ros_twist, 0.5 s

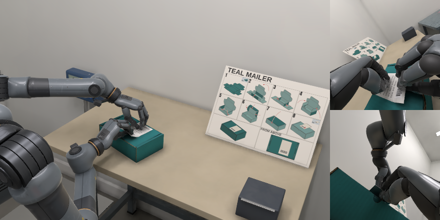R 607 -48 89, 89 -14 -42, 42 -5 91, 0, tips 17 37 124, 24 50 124, 6 50 124, -13 48 121. L 671 -59 83, 10 -28 -96, -50 82 -29, 0, tips 18 -44 121, 24 -57 125, 6 -57 124, -13 -57 121. Base. Camera -270 -788 801, 74 48 -48, 57 -82 5

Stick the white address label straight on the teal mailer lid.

right_twist: {linear: {x: 0.001, y: -0.001, z: 0.007}, angular: {x: 0.00, y: 0.00, z: 0.00}}
right_gripper: {position: 0.000}
right_thumb: {thumb_x: -0.003, thumb_y: -0.021, thumb_z: 0.007}
right_index: {index_x: 0.002, index_y: 0.013, index_z: 0.004}
right_middle: {middle_x: 0.000, middle_y: 0.008, middle_z: 0.004}
right_ring: {ring_x: 0.000, ring_y: 0.007, ring_z: 0.003}
left_twist: {linear: {x: -0.001, y: -0.002, z: 0.000}, angular: {x: 0.00, y: 0.00, z: 0.00}}
left_gripper: {position: 0.012}
left_thumb: {thumb_x: -0.002, thumb_y: 0.014, thumb_z: 0.003}
left_index: {index_x: 0.000, index_y: 0.000, index_z: 0.000}
left_middle: {middle_x: 0.000, middle_y: 0.000, middle_z: 0.000}
left_ring: {ring_x: 0.000, ring_y: 0.000, ring_z: 0.000}
cmd_vel: {linear: {x: 0.000, y: 0.000}, angular: {z: 0.000}}
